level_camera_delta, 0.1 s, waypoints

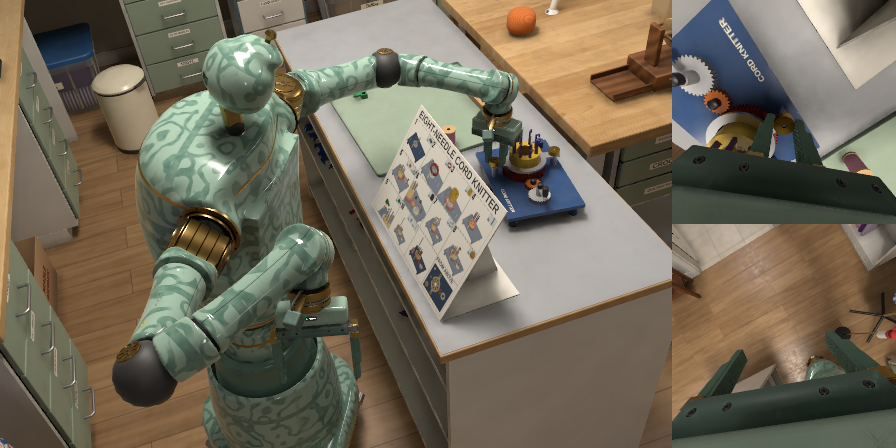R -145 957 690, -1 91 -42, -100 -1 -1, 110. L 259 1149 1429, -1 100 0, -80 -1 60, 27. Base. Camera 1241, -8 68 73, 99 12 0

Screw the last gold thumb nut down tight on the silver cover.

R501500500 L500500498500558500496 B500500500
